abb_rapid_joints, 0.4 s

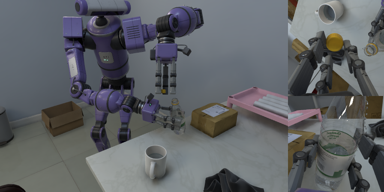R joints 74 -1 -53 69 -119 12 -6, 526 463 117, 25 96 -10, 88 -27 -39, 56. L joints -41 114 75 102 -88 65 124, 612 398 292, 44 3 -90, -90 -3 -44, 29. Torso joints 387. Camera 1305 401 569, -91 -11 -41, -12 99 0
T_ROB_R: MoveAbsJ [73.6,-1.3,-52.7,68.9,-119.5,12.2,-5.9], vmax, fine, tool0;
T_ROB_R: g_MoveTo 55.8;
T_ROB_L: MoveAbsJ [-40.6,114.5,74.6,102.4,-88.2,65.4,123.7], vmax, fine, tool0;
T_ROB_L: g_MoveTo 28.7;
Set_torso [386.6];

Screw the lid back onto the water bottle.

T_ROB_R: MoveAbsJ [75.0,-0.2,-59.6,73.7,-126.9,13.4,-9.0], vmax, fine, tool0;
T_ROB_R: g_MoveTo 52.0;
T_ROB_L: MoveAbsJ [-37.6,104.3,75.4,104.4,-80.9,81.3,129.2], vmax, fine, tool0;
T_ROB_L: g_MoveTo 21.2;
